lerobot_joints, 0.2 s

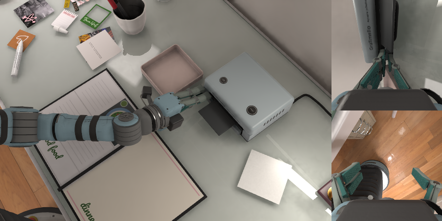R joints 32 0 77 0 -109 0, 454 -212 -19, 0 0 -100, 0 -100 0, 120. L joints 13 25 77 -33 -45 -25, 512 521 30, 66 66 -37, -26 -26 -93, 6. Torso joints 264. Camera 543 89 848, -13 42 -90, 99 16 -7
{"right_j1.pos": 32.1, "right_j2.pos": 0.0, "right_j3.pos": 77.0, "right_j4.pos": 0.0, "right_j5.pos": -109.1, "right_j6.pos": 0.0, "right_grip.pos": 100, "left_j1.pos": 12.5, "left_j2.pos": 25.0, "left_j3.pos": 76.8, "left_j4.pos": -33.0, "left_j5.pos": -44.5, "left_j6.pos": -24.9, "left_grip.pos": 5, "t1.pos": 263.9}

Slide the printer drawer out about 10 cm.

{"right_j1.pos": 32.2, "right_j2.pos": -0.1, "right_j3.pos": 76.8, "right_j4.pos": -0.1, "right_j5.pos": -109.1, "right_j6.pos": 0.0, "right_grip.pos": 100, "left_j1.pos": 12.2, "left_j2.pos": 24.7, "left_j3.pos": 77.0, "left_j4.pos": -33.0, "left_j5.pos": -44.8, "left_j6.pos": -25.0, "left_grip.pos": 6, "t1.pos": 263.8}
